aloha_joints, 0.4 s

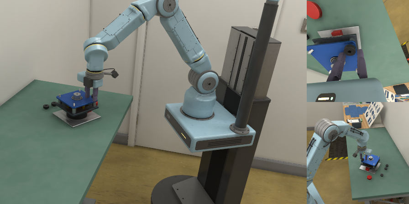R joints 2 31 13 97 -25 61 -34, 575 66 101, 0 -1 -100, -54 84 0, 31. Torso joints 474. Base. Camera 825 1254 692, -35 -83 -44, -93 34 11
[0.030, 0.550, 0.228, 1.700, -0.445, 1.067, -0.594, 0.43, 0.474, 0.000, 0.000, 0.000]

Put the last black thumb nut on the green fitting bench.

[0.051, 0.523, 0.229, 1.750, -0.433, 1.040, -0.601, 0.43, 0.474, 0.000, 0.000, 0.000]
